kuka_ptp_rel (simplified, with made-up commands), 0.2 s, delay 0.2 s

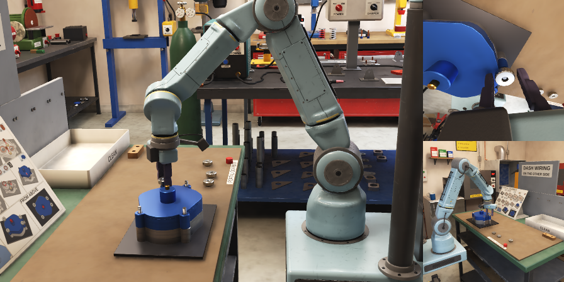R joints 4 18 19 117 -22 53 -27, 470 83 102, 1 0 -100, 54 -84 0, 37. Torso joints 468. Base. Camera 203 1221 563, 13 -95 -30, -99 -13 -3

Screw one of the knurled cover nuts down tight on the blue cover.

PTP_REL {A1 5.91, A2 0.56, A3 6.22, A4 0.76, A5 -2.78, A6 0.09, A7 -20.01}
SET_torso({t1 1.2})
